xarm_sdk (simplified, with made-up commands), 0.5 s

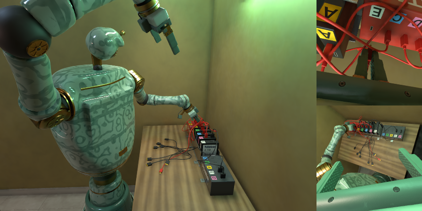R 367 21 691, 11 62 -78, 80 -52 -29, 110. L 346 595 153, 52 31 -79, -50 86 0, 8. Base. Camera 645 -542 700, -46 82 -34, 88 48 -2
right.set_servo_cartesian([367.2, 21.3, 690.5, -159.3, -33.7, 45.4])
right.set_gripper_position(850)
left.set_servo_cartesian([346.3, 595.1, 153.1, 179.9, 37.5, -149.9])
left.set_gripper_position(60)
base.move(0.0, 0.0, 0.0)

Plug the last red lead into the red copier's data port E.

right.set_servo_cartesian([367.1, 21.1, 690.6, -159.3, -33.8, 45.4])
left.set_servo_cartesian([343.7, 588.8, 126.8, 179.7, 38.4, -150.3])
left.set_gripper_position(0)
